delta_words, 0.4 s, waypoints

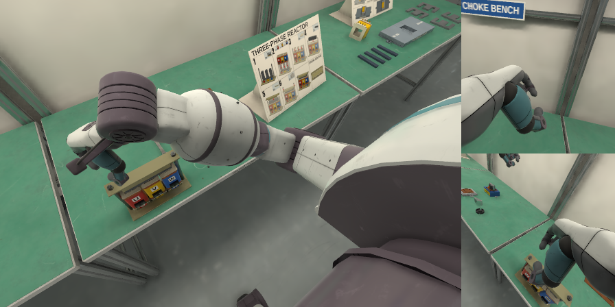R -285 454 247, -11 98 -15, -85 -2 52, 20, tips 24 30 133, 25 86 135, 9 54 92. L -790 355 212, 12 67 73, 84 32 -43, 18, tips 24 -31 134, 25 -86 135, 8 -54 93. Base. Camera 1500, 0 83 55, 100 0 0

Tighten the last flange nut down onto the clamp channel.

R right 25 up 32 near 9 tipright 1 open 6t500496500i499504501m500500499 L down 1 tipaway 0 open 1t500501500i500500500m500500500
